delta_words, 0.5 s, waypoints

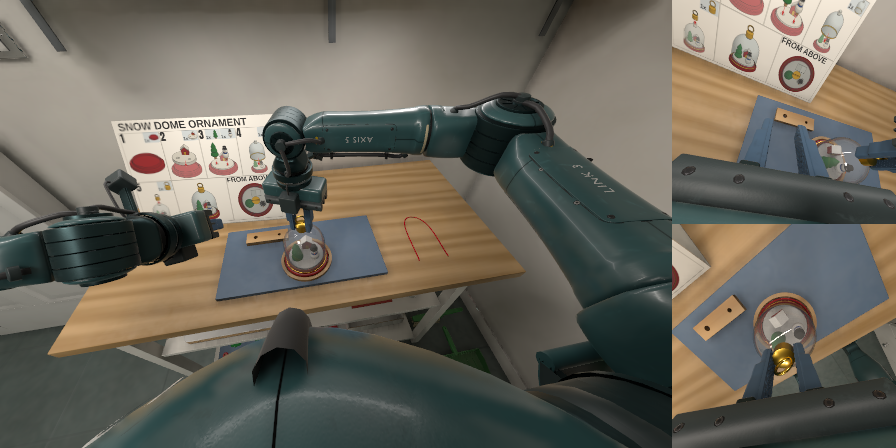R -77 363 338, -1 100 1, 98 1 -21, 25. L -252 324 296, -2 66 75, 97 -18 18, 29. Base. Camera 510, 0 73 68, 100 0 0

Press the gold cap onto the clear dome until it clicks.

R right 0 tipaway 0 open 11 L down 1 away 1 tipaway 0 B500500500
